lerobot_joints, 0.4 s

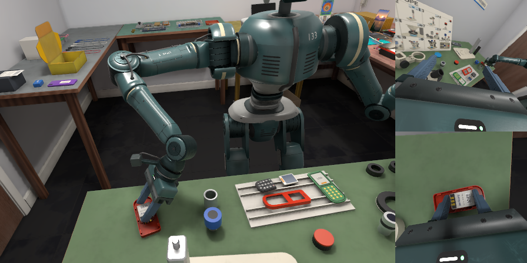R joints 101 71 -125 107 -129 81 120, 435 -491 23, 18 -57 -80, -96 -29 -1, 52. L joints 10 32 39 140 -86 84 3, 365 249 292, 67 -72 -19, -67 -69 25, 110. Torso joints 432. Base. Camera 871 -359 567, -82 5 -58, 10 99 -5
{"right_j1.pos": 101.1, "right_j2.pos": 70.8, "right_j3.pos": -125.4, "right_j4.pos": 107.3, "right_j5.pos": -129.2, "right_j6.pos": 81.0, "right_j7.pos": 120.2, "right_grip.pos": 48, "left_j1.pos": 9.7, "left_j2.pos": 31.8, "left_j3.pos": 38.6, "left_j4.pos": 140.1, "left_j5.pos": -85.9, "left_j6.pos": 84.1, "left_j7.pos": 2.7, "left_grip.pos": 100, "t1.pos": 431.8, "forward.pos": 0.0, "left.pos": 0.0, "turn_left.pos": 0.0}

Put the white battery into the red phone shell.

{"right_j1.pos": 101.2, "right_j2.pos": 70.9, "right_j3.pos": -125.2, "right_j4.pos": 107.3, "right_j5.pos": -129.1, "right_j6.pos": 81.1, "right_j7.pos": 120.1, "right_grip.pos": 61, "left_j1.pos": 9.7, "left_j2.pos": 31.8, "left_j3.pos": 38.6, "left_j4.pos": 140.1, "left_j5.pos": -86.0, "left_j6.pos": 84.1, "left_j7.pos": 2.7, "left_grip.pos": 100, "t1.pos": 431.8, "forward.pos": -0.1, "left.pos": -0.1, "turn_left.pos": 0.0}
